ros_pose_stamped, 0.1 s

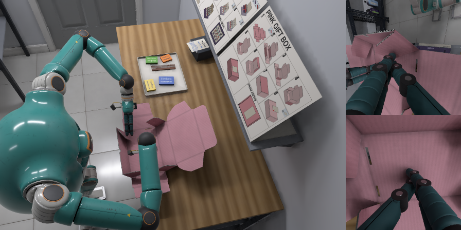R 403 -27 847, 0 6 -100, 0 100 6, 0, tips 0 23 143, 12 13 156, -12 18 156. L 344 139 862, -9 -69 -72, 6 72 -69, 0, tips 0 -21 143, 12 -24 158, -12 -24 158. Base. Camera 335 -531 2120, 16 49 -86, 98 -21 7
right_pose: {position: {x: 0.4035, y: -0.0273, z: 0.8474}, orientation: {x: 0.000, y: 0.999, z: 0.032, w: 0.000}}
right_gripper: {position: 0.0000}
right_thumb: {thumb_x: 0.0000, thumb_y: 0.0227, thumb_z: 0.1426}
right_index: {index_x: 0.0115, index_y: 0.0132, index_z: 0.1562}
right_middle: {middle_x: -0.0115, middle_y: 0.0177, middle_z: 0.1564}
left_pose: {position: {x: 0.3444, y: 0.1387, z: 0.8619}, orientation: {x: -0.045, y: -0.927, z: 0.371, w: 0.028}}
left_gripper: {position: 0.0000}
left_thumb: {thumb_x: 0.0000, thumb_y: -0.0215, thumb_z: 0.1434}
left_index: {index_x: 0.0115, index_y: -0.0235, index_z: 0.1576}
left_middle: {middle_x: -0.0115, middle_y: -0.0240, middle_z: 0.1576}
base: {forward: 0.0000, left: 0.0000, turn_left: 0.000}

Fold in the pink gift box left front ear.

right_pose: {position: {x: 0.4030, y: -0.0326, z: 0.8360}, orientation: {x: 0.000, y: 1.000, z: 0.018, w: -0.002}}
right_thumb: {thumb_x: 0.0000, thumb_y: 0.0367, thumb_z: 0.1327}
right_index: {index_x: 0.0115, index_y: -0.0298, index_z: 0.1372}
right_middle: {middle_x: -0.0115, middle_y: 0.0131, middle_z: 0.1558}
left_pose: {position: {x: 0.3347, y: 0.1284, z: 0.8558}, orientation: {x: -0.057, y: -0.931, z: 0.358, w: 0.033}}
left_thumb: {thumb_x: 0.0000, thumb_y: -0.0348, thumb_z: 0.1342}
left_index: {index_x: 0.0115, index_y: -0.0137, index_z: 0.1565}
left_middle: {middle_x: -0.0115, middle_y: -0.0146, middle_z: 0.1563}
base: {forward: -0.0001, left: 0.0002, turn_left: 0.000}
